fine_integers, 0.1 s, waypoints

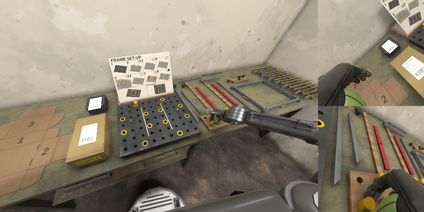R 419 -400 867, 0 1 -100, 90 -43 0, 19, tips 15 28 125, 24 63 126, 7 62 126, -10 40 66, -22 39 60. L 301 430 1179, 0 0 -100, -100 0 0, 96, tips 15 12 123, 21 -106 124, 4 -106 125, -13 -107 122, -28 -104 102. Base. Head -10 45. Camera 100 -14 1390, 70 -12 -71, -18 -98 0
41930,-40028,86675,-26523,-16780,-74,1914,1462,2842,12487,2392,6288,12632,653,6223,12611,-985,3989,6567,-2150,3928,5953,30131,42989,117898,-22215,22201,5,9600,1507,1199,12309,2111,-10566,12424,398,-10619,12530,-1255,-10690,12154,-2814,-10437,10222,0,0,0,-1762,7841

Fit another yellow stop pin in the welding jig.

41914,-40038,86713,-26455,-16888,-89,527,1483,3153,12370,2319,6325,12454,649,6379,12429,-989,3980,6564,-2139,3929,5855,30155,42990,117891,-22250,22207,10,9600,1503,1195,12310,2112,-10563,12425,398,-10616,12531,-1257,-10692,12153,-2817,-10435,10224,-7,24,0,-1751,7843
